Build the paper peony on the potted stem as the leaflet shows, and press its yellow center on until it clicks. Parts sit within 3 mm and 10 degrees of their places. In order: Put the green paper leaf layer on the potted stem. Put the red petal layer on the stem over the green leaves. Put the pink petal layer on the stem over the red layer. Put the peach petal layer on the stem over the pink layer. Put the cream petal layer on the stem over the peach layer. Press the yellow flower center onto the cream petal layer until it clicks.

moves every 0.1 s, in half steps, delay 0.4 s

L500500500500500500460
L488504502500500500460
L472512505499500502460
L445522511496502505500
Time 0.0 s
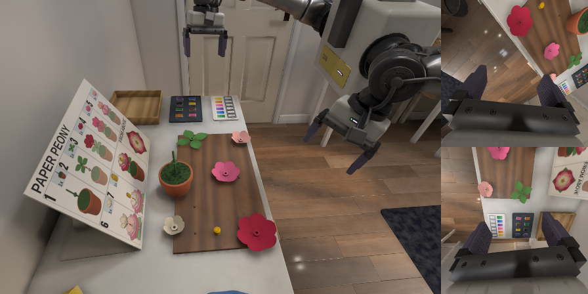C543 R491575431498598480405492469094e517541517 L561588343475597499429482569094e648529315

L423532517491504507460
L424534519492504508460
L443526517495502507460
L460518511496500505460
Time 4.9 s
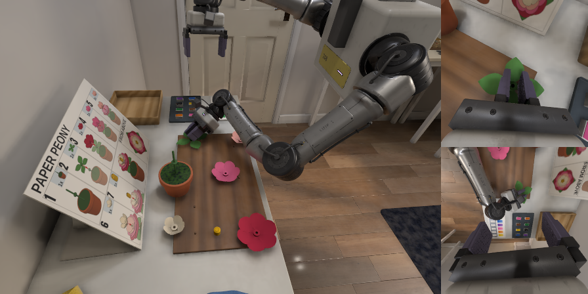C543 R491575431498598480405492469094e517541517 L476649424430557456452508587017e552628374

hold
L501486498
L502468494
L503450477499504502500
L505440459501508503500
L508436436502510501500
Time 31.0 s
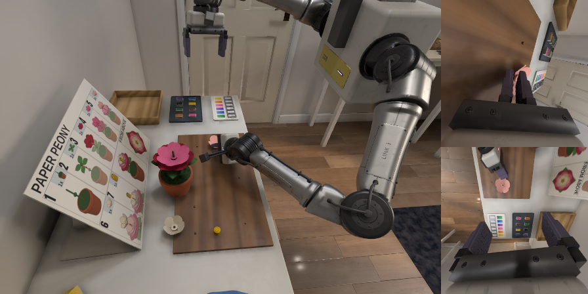C543 R491575431498598480405492469094e517541517 L502649409453561564490424564009e586620327

hold
hold
hold
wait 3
L500486500
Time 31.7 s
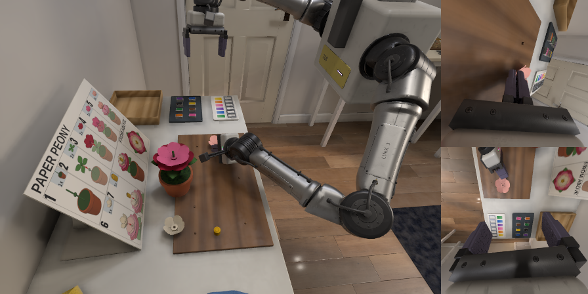C543 R491575431498598480405492469094e517541517 L502649409453561564490424564002e586620327

L503470499
L508456497500494500500
L515446491500488500500
L519434482500482500500
L516428472500476500500
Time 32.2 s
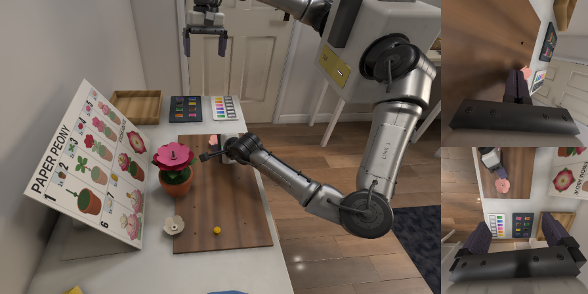C543 R491575431498598480405492469094e517541517 L502648409453561564490424564001e586620327

L505430463500472500500e516484483
L492436457501470498500
L479444454501466498500
L469450450500466500500
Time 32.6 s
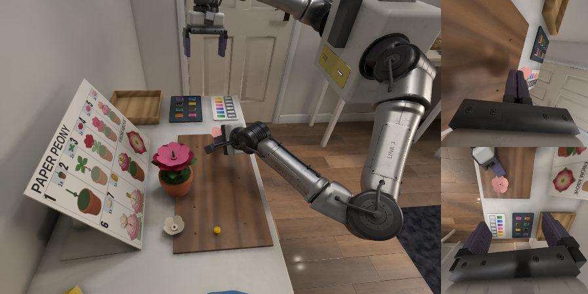C543 R491575431498598480405492469094e517541517 L505636407448561560484424563001e588616323

L464454447500464500500
L462456447500464500500
L461460448500466500500
L460464448500466500500
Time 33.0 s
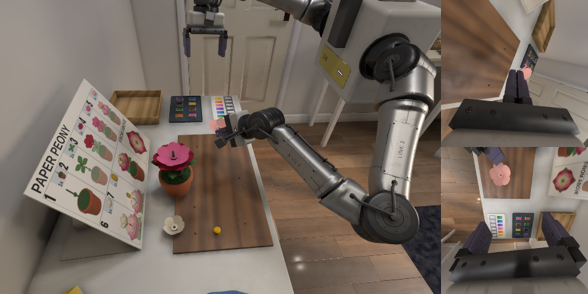C543 R491575431498598480405492469094e517541517 L504622398436561547470424557001e590612320

L457466444500464500500
L456468442500464500500
L454474436500466500500
L453482432500470500500
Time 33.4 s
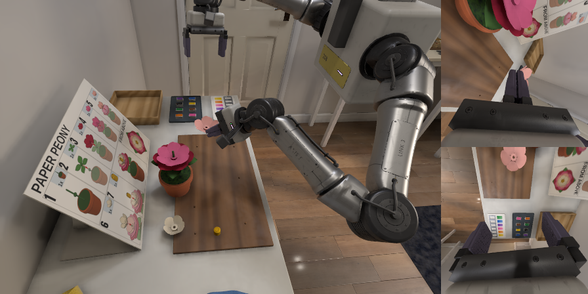C543 R491575431498598480405492469094e517541517 L496612386426561529456424548001e587610320

L462494438499476497500
L473506451498484499500
L483514469500490500500
L491518481500494500500
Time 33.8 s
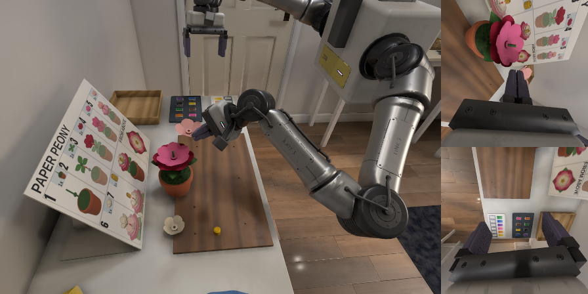C543 R491575431498598480405492469094e517541517 L487606373421561509445424534001e582608321

L497512492
hold
hold
hold
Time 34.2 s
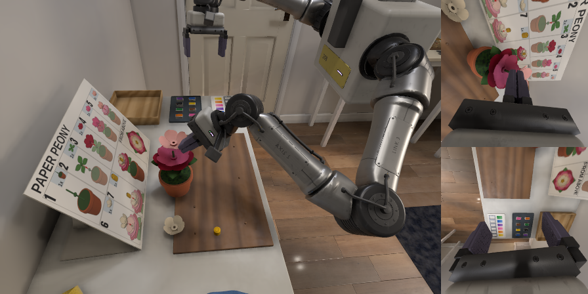C543 R491575431498598480405492469094e517541517 L480606362421562498440425526001e580607321

L500504500498500499500
L500508500496502498500
L500512500
L501516498
L501518498
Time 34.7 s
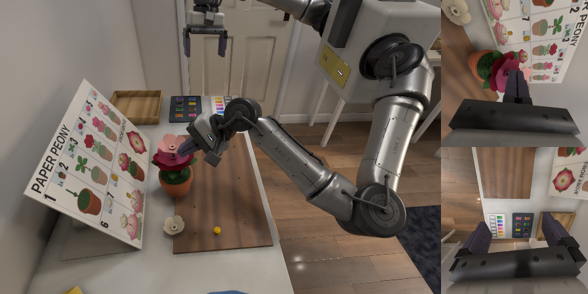C543 R491575431498598480405492469094e517541517 L480608361421562497440425526001e581608321

L500516500
L499512502
L500510500
L500506500
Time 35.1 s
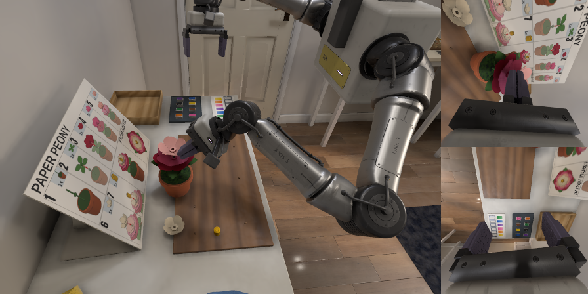C543 R491575431498598480405492469094e517541517 L480610361422562497439425528001e581608321

hold
hold
L500500500500500500510
L500500500500500500507
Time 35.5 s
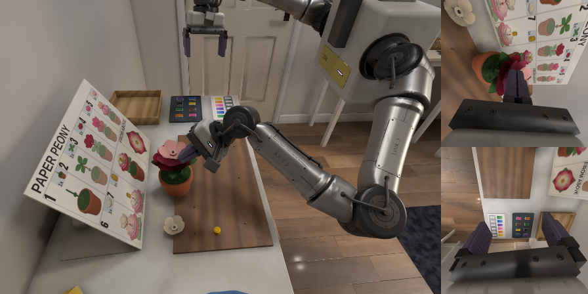C543 R491575431498598480405492469094e517541517 L480613361422562497439425528001e582609322

hold
hold
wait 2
L505494498
L517484492
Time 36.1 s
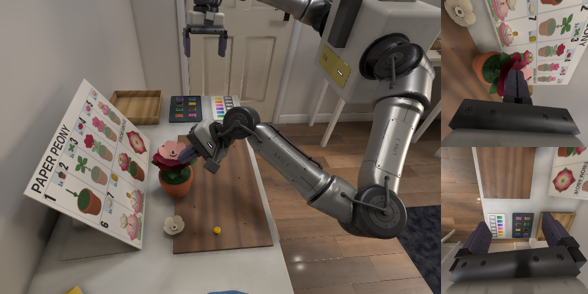C543 R491575431498598480405492469094e517541517 L480613361422562497439425528001e582610322

L524484480500502500500e526488481
L524496460497508501500e540482474
L519514447494516499505
L513530434490526498500
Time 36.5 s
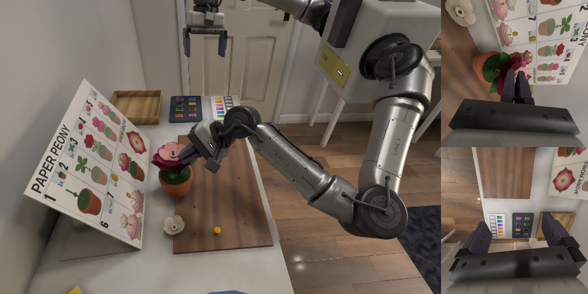C543 R491575431498598480405492469094e517541517 L481612361422562497439425528005e583609321

L508540431488532497500
L504542434486534496500
L501542442486536496500
L498540445487534499500
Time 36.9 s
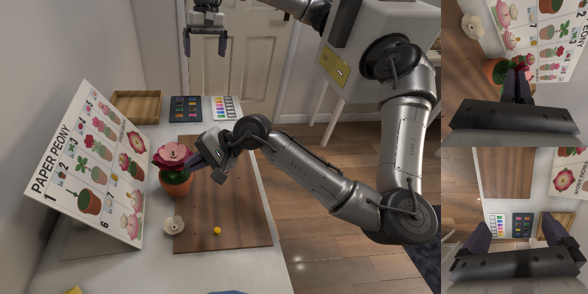C543 R491575431498598480405492469094e517541517 L486613352422563502442427535005e591605316

L497544446487534499500
L499550447486534496500
L497554451488532497500
L496558455490528498500
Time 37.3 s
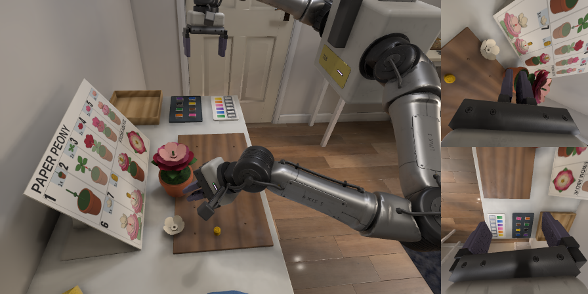C543 R491575431498598480405492469094e517541517 L487622338426565515452432556010e599597310

L493552466492520499500
L491538485494512499500
L493522497
hold
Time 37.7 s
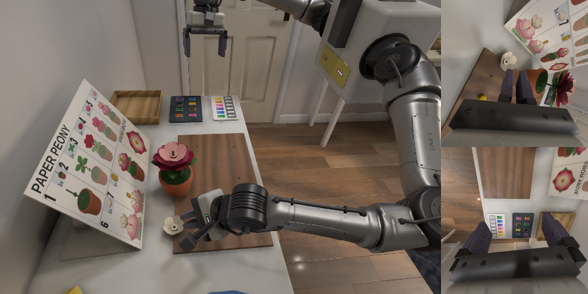C543 R491575431498598480405492469094e517541517 L486633327432568527466439571010e599596310

hold
hold
hold
L488508502501500503500
